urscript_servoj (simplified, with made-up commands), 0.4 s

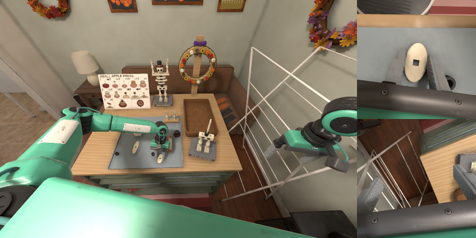R joints -23 123 19 136 107 -64 54, 389 -324 345, 0 0 -100, 0 100 0, 110. L joints 68 38 -106 94 -87 76 -123, 436 192 23, -46 -1 -89, -4 100 1, 33. Torso joints 730. Base. Head 11 47. Camera 133 14 747, 67 13 -73, 19 -98 0
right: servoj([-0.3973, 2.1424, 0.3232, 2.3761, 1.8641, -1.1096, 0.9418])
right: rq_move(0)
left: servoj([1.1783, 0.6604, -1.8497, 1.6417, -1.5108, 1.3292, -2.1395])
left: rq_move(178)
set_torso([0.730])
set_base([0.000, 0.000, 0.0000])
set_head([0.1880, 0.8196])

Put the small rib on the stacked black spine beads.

right: servoj([-0.3965, 2.1416, 0.3224, 2.3768, 1.8633, -1.1097, 0.9421])
left: servoj([1.2161, 0.6718, -1.8548, 1.6778, -1.4840, 1.3381, -2.1062])
left: rq_move(205)
set_base([0.000, 0.000, 0.0002])
set_head([0.1865, 0.8197])
